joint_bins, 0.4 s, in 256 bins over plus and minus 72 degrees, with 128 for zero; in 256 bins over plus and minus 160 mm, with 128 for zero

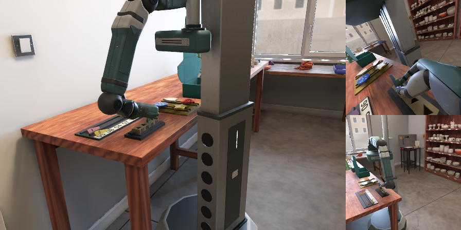R joints -98 84 72 86 -103, 55 313 62, 66 -55 -50, -69 -72 -12, 3, tips 15 34 124, 16 59 125, 6 44 71. Torso joints 858. Base. Camera -701 922 384, 68 -66 -32, -71 -71 -3

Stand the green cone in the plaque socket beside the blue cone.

128 128 128 128 128 25 129 122 128 127 134 129 128 128 129 128 128 128 128
